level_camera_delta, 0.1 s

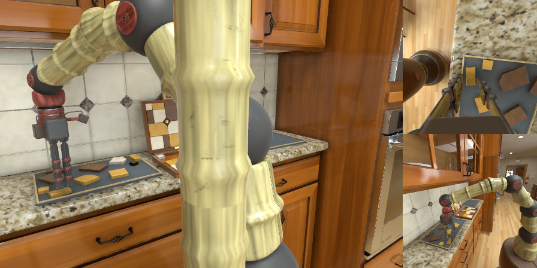R -408 295 708, 0 100 0, -68 -1 74, 36. Base. Camera 351, 0 23 97, 100 2 0

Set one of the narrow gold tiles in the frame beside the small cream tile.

R499503500
